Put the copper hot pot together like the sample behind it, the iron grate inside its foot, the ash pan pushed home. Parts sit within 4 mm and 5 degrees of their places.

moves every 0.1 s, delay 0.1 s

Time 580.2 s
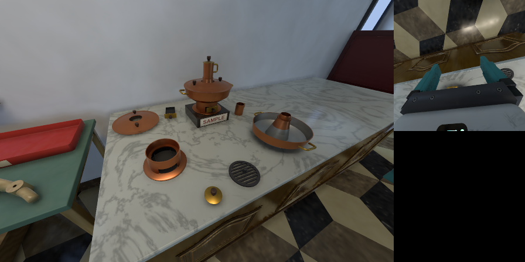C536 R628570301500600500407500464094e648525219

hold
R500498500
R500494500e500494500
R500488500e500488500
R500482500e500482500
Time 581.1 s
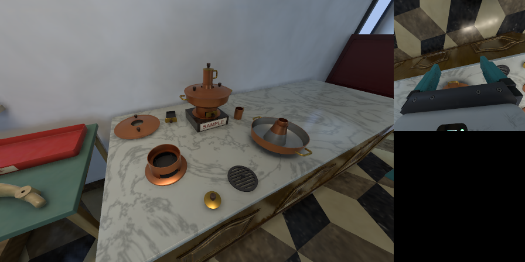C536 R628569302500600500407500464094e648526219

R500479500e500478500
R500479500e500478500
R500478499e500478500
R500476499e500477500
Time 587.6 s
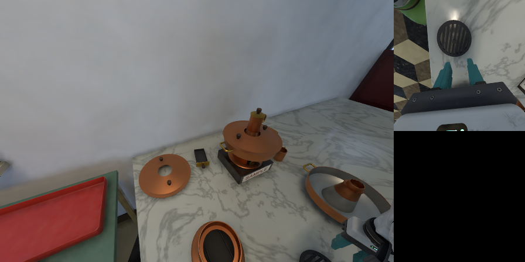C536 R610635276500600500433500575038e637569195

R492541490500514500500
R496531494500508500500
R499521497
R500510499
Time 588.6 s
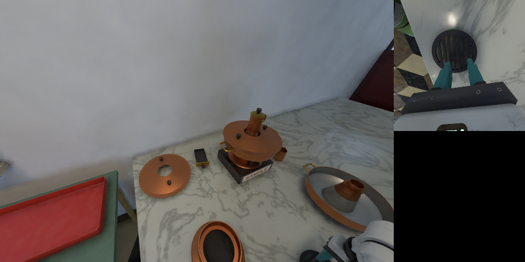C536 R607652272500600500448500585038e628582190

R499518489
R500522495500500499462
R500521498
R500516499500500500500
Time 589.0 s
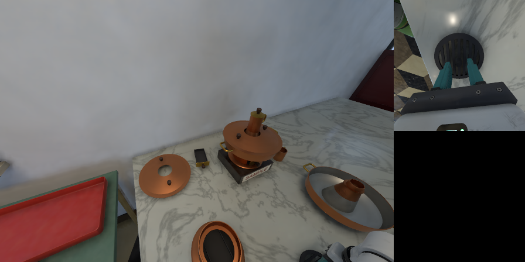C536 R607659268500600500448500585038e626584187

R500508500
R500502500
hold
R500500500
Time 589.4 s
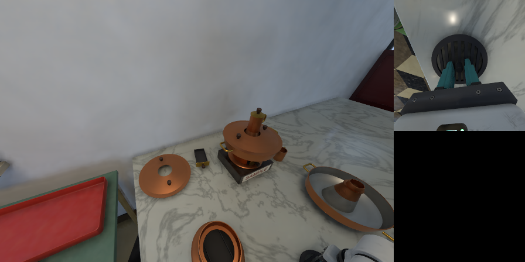C536 R607664268500600500448500585023e625585187

hold
hold
hold
R500487500
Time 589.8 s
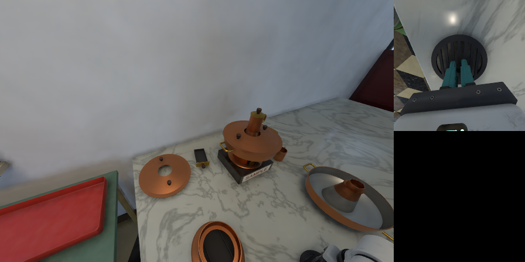C536 R607664268500600500448500585013e625585187

R499473501500499500500
R492461505500493500500
R482457510500486500500
R472460516500478500500
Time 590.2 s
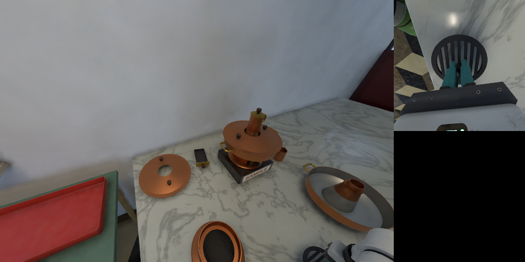C536 R604652269500600500443500582013e627582187

R465468520500472500500
R464476522500468500500
R465481523500467501500
R466485522500467501500
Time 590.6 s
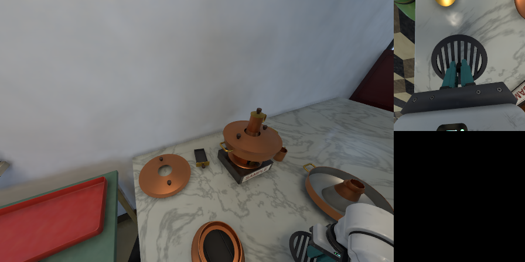C536 R590640278500600500414500552013e635577203

R466488522500467500500
R466490522500467500500
R465491522500468500500
R463492522500468500500
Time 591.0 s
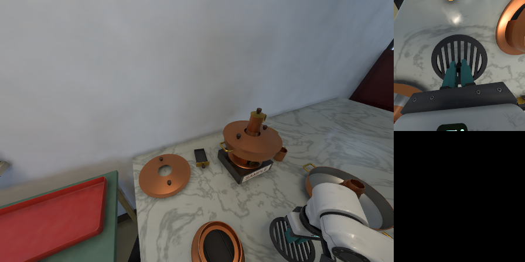C536 R576636287500600500400500506013e638575225

R460492522500468500500
R455494522500469501500
R452496520501471501500
R453498514501476500500
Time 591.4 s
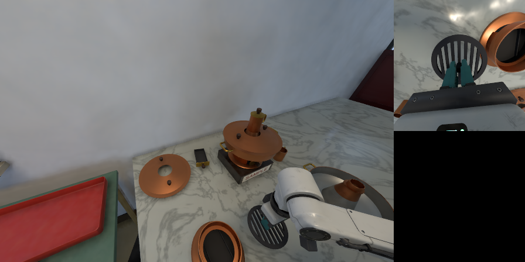C536 R558633296500600499408500461013e634573250

R459499507500483500500
R470501500500491500500
R480502497
R490501497
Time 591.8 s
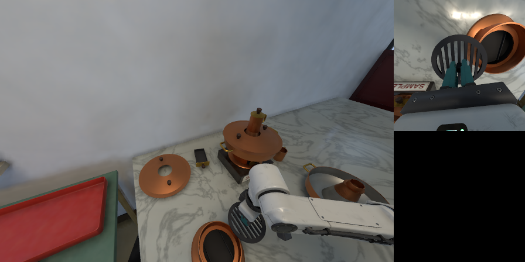C536 R543634298500600500419500442013e624575268

R497499499500500501500
hold
hold
hold
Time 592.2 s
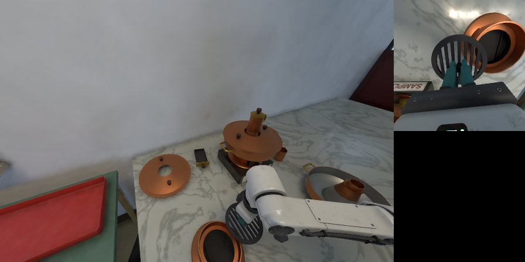C536 R541634298500600500419500442013e622576269

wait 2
R490499493
R480499486
R472500481
R470501480
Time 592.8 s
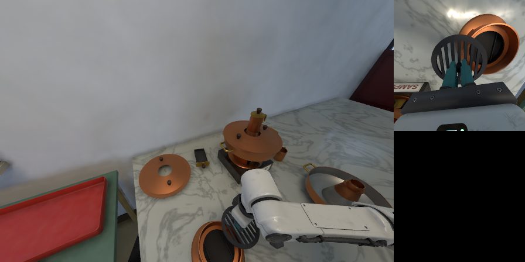C536 R536634294500600500419500442013e620578270

R468503480
R469506480500499500500
R473511482
R479516486
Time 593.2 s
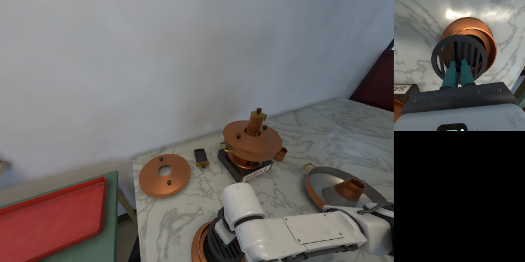C536 R523637286500600500419500441013e609585276

R488521492
R496524497
R500521499
R500515500
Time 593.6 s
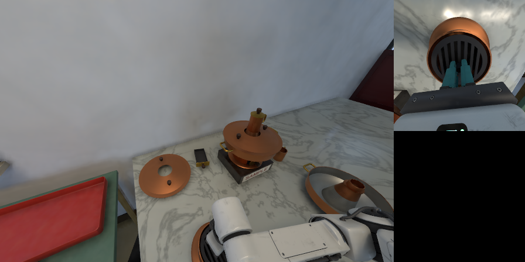C536 R519647283500600500419500441013e604591275

R500510500
R500508500
R500504500
hold
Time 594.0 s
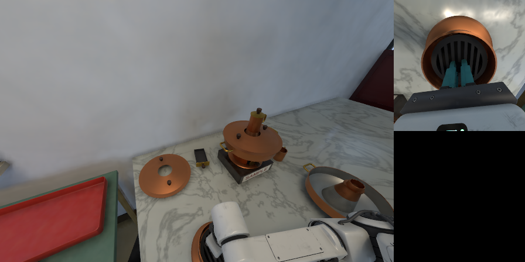C536 R519651283500600500419500441013e604592274

hold
hold
hold
R500498500
hold
hold
hold
R500500500500500500515
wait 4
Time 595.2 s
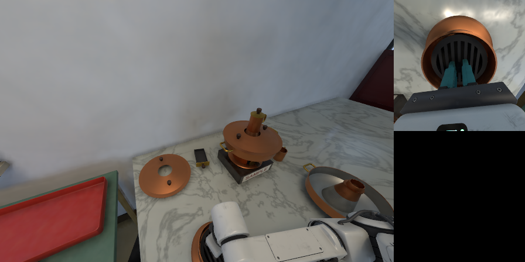C536 R519651283500600500419500441022e604592274

hold
hold
hold
R500488500
R499476501500500500540
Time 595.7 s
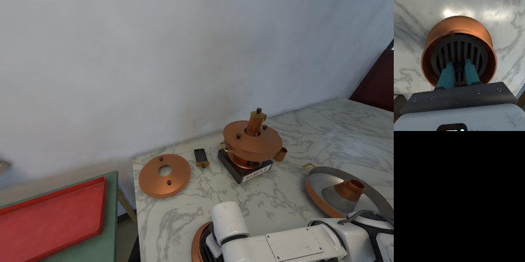C536 R519651283500600500419500441028e604592274

R495469505501501500540
R488470512501501500540
R478476526502503501540e479495521
R470484538504504503540e475484532
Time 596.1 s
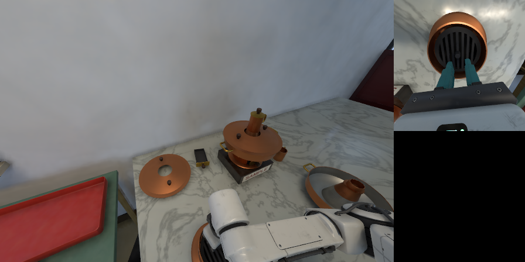C536 R515639287499600501418500442032e601590278

R467492546505506504540e475482531
R469496550506507504540e476489523
R473500553507507504540e478496514
R478503556508507504500e481498511
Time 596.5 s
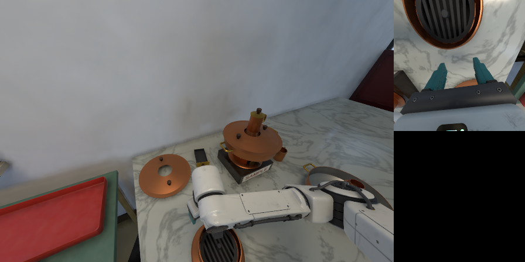C536 R502635306495600508413500450068e591585289

R482506558509508505500e484498508
R486507559510509505500e485505503
R491508559510509504500
R496510559509508504500
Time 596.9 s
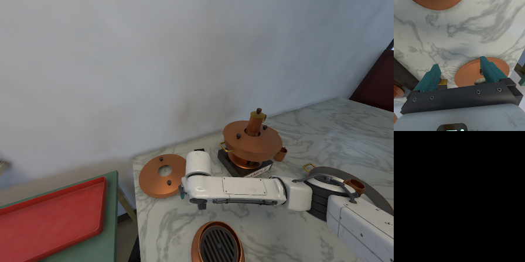C536 R495638330491597521408500460094e583585293

R501510560510508504500
R505510559510508503500e490498504
R510511559510508503500e491496505
R514511558509508502500e491497505
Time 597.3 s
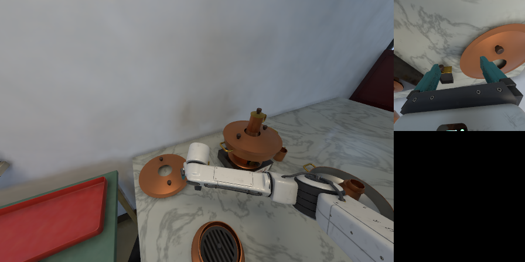C536 R495642355490593534404500471094e577585295

R518512556508507502500e491498504
R520512554507506502500e490497504
R522512548506504501500e491497504
R521512540505503500500e491497504
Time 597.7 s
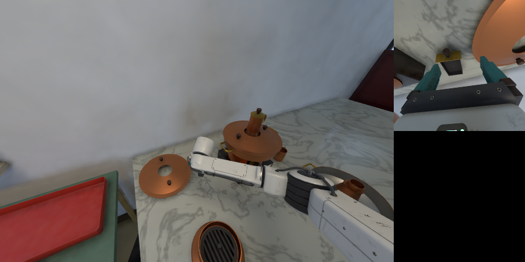C536 R502647378491589544402499481094e572583297

R517510529
R512508519
R506505509501500500500
hold
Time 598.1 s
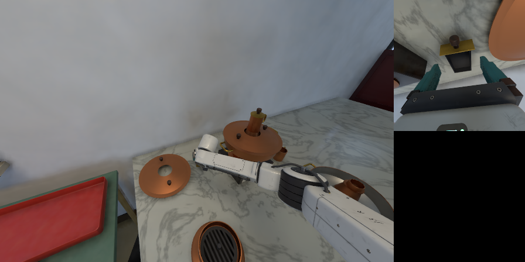C536 R507651388492588547401500483094e568582299

hold
hold
R501500500
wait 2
R500509498
R500518496
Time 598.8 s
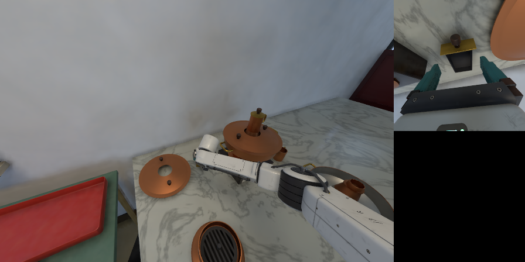C536 R508651389492588547401500483094e568582299

R500524492
R502523490500499500460
R502519490500499500460
R501514492500500500460
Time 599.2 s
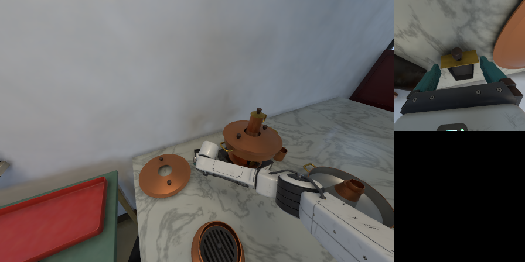C536 R508660386492588547402500482094e567587296

R501507496
R501502498500500500460e502499501
R500502499500500500490
R500502499500500500490
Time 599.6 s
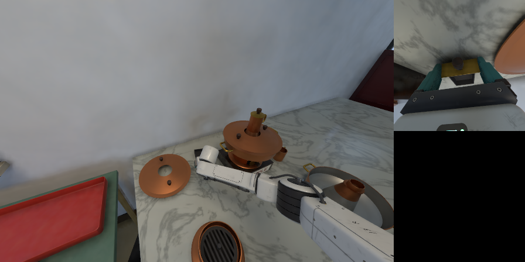C536 R508663384492588547402500482084e567588295

R500502499500500500490
hold
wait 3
R499492504
R498482508
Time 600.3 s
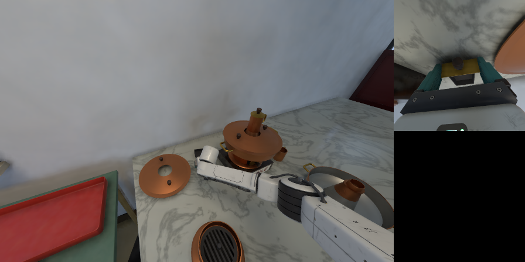C536 R508663384492588548402500482083e568588295

R494476508
R489477500
R479477487e502494503
R470476474500499501500e503497501
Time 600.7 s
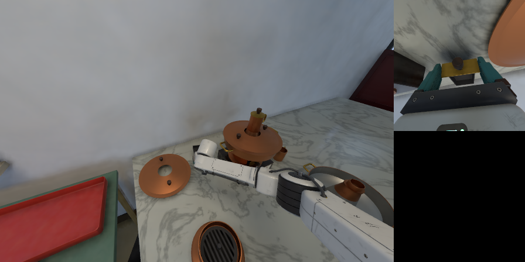C536 R505654385492588547402500482083e567585297

R466477464500498500500e503502498
R467479458500497500500e503505496
R470480454500497500500e504506495
R474480452500497500500e503506495
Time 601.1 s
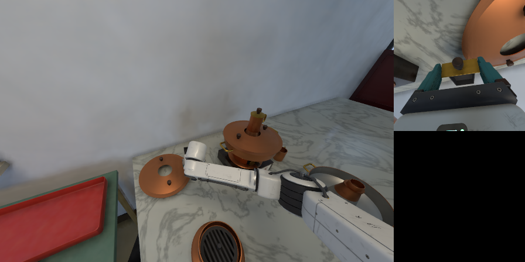C536 R491645370490588547402500479083e569585297

R476481450500497500500e503507494
R479482449500497500500e502508494
R483482448501497500500e502508494
R485482446500496500500e501508493
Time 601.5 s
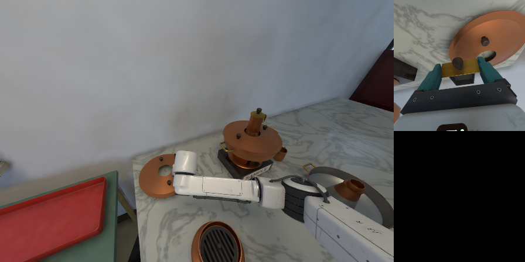C536 R482637349488588546403500475083e570588294

R487482445500497500500e499508493
R489483445500497500500e497509494
R491483447e495509494
R492484451500498500500e492508495
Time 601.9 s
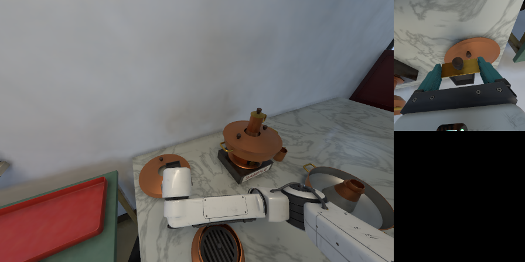C536 R477630326486588546404500471083e569591292

R493487460e490506496
R494490471e490505498
R496494484
hold
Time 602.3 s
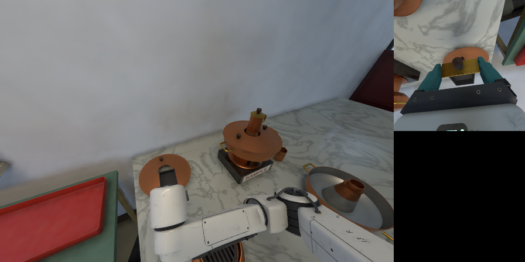C536 R475625311485588546405500470083e566594290

hold
hold
B499498500
B495494500
B490488500
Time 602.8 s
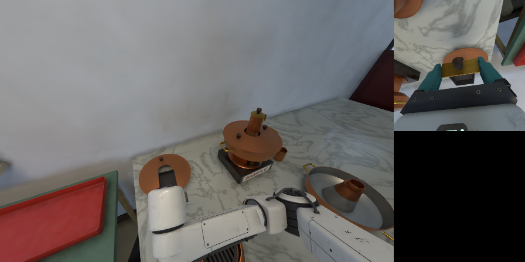C536 R475625311486588546405500470083e565594290

B485481500
B481475500
B477470500
R500499499 B473466500
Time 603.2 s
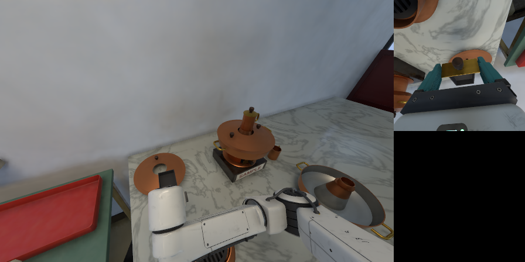C536 R475625311486588546405500470083e565594290

B471462500
B469459500
B467458500
B467458500
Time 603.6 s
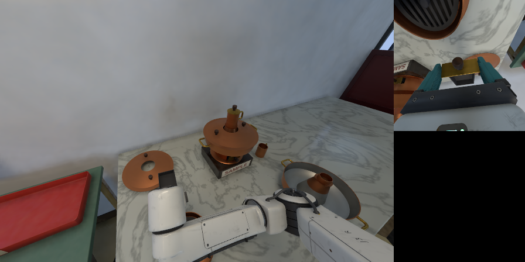C536 R475625311486588546405500470083e565594290

B468458500
B469460500
B471463500
B475467500
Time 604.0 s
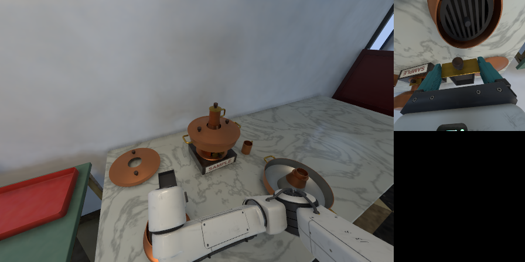C536 R474625311485588546405500470083e565595290

B479472500
B482478500
B487484500
B493491499
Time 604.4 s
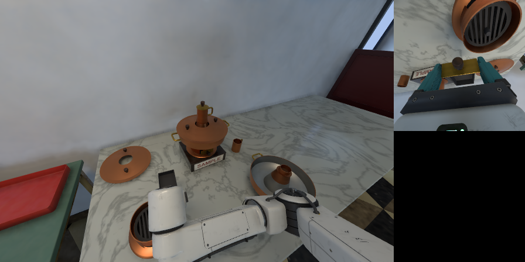C536 R474625311485588546405500470083e565595290

hold
hold
hold
R500505490
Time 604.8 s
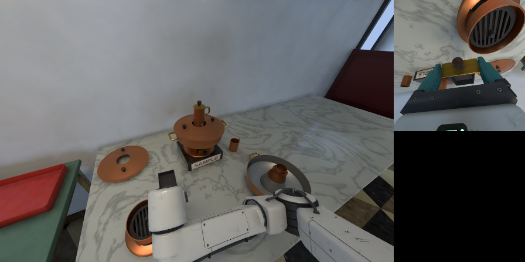C536 R475625311486588546405500470083e565595290

R500511478
R501516465500499500500
R503518457500498500500e502514485
R506517451501497500500e503513486
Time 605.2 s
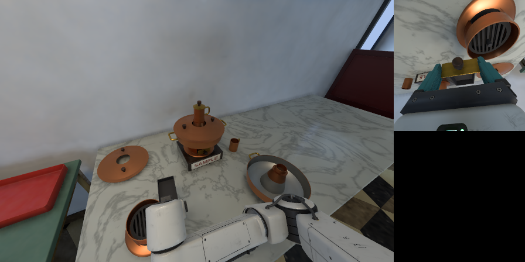C536 R475629302485588546405500469083e565598286

R508513449501497500500e503513486
R511509449500497500500e502513486
R513505449500497500500e501511486
R513502449500496500500e499510487
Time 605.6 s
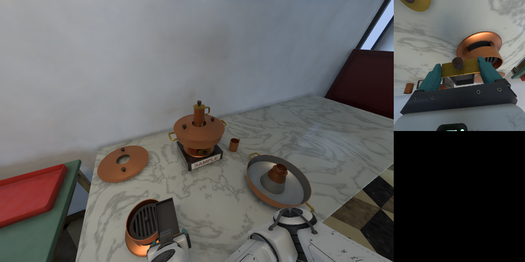C536 R478635282483587546406500465083e566604280

R511502450500496500500e495510487
R505509456500497499500e490511488
R497518463500498499500
R488529474500498500500
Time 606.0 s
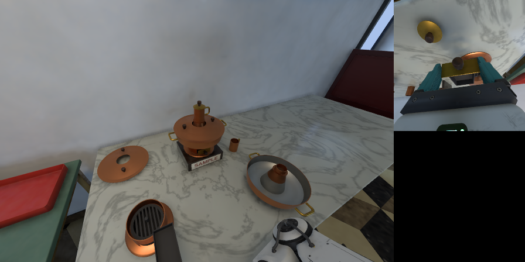C536 R482638261481587545408500461083e564608275

R482538483500497500500
R481539493500497500500
R484535499
R489525503
